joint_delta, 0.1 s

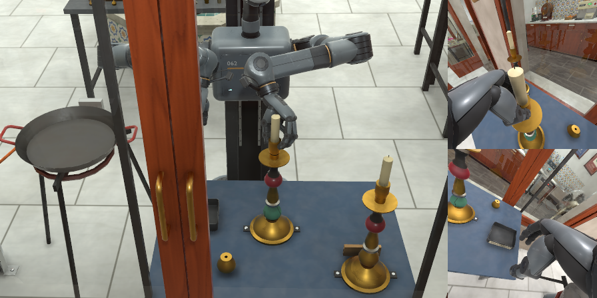R joints 73 89 -41 135 -100 96 -99, 412 -174 249, 0 0 -100, 95 -32 0, 60, tips 17 8 123, 27 85 125, 6 85 124, -13 40 67. L joints 112 52 -84 105 74 -97 144, 631 54 353, 41 -22 -88, -46 -89 1, 28, tips 15 -25 123, 25 -68 124, 6 -70 124, -13 -42 57. Torso joints 521. Base. Camera 1890 -46 1314, -79 -3 -61, -1 100 -3

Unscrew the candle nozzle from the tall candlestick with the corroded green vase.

R500499500502500501502501t500500500i500500500m500500500r500500500 L575376429354618381683486t506467488i499515496m500517494r500499499 B500500500
